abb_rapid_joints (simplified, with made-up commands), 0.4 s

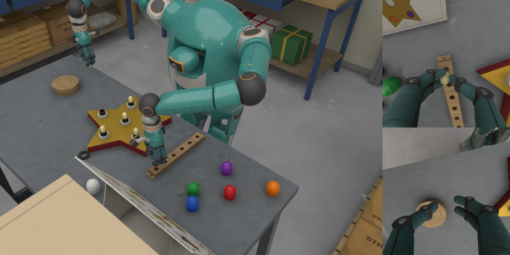R joints 59 112 -54 123 106 -76 -53, 319 -428 143, 0 1 -100, 15 99 1, 30, tips 0 -24 145, 12 23 146, -12 23 147. L joints 94 55 -87 94 -85 76 -47, 491 173 68, 0 1 -100, -26 -97 -1, 6, tips 0 12 144, 12 -9 146, -12 -12 146. Torso joints 479. Base. Camera 1048 808 948, -57 -49 -66, -66 75 1
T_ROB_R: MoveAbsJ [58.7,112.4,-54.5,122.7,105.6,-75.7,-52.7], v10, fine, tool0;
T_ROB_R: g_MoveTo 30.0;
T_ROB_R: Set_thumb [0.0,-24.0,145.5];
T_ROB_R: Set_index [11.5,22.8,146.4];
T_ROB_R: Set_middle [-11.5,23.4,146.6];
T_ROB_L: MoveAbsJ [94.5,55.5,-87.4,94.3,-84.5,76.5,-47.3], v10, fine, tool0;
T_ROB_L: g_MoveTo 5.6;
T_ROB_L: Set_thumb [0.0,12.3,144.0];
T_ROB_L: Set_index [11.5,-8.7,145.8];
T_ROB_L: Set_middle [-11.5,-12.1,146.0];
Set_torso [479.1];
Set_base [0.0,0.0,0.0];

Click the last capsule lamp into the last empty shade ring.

T_ROB_R: MoveAbsJ [58.7,112.3,-54.5,122.7,105.6,-75.8,-52.7], v10, fine, tool0;
T_ROB_R: g_MoveTo 30.2;
T_ROB_R: Set_thumb [0.0,-23.7,145.3];
T_ROB_R: Set_index [11.5,23.6,146.5];
T_ROB_R: Set_middle [-11.5,23.3,146.7];
T_ROB_L: MoveAbsJ [99.7,57.8,-84.0,94.6,-79.6,83.0,-48.1], v200, fine, tool0;
T_ROB_L: g_MoveTo 0.0;
T_ROB_L: Set_thumb [0.0,-5.0,135.7];
T_ROB_L: Set_index [11.5,4.7,140.1];
T_ROB_L: Set_middle [-11.5,3.2,139.4];
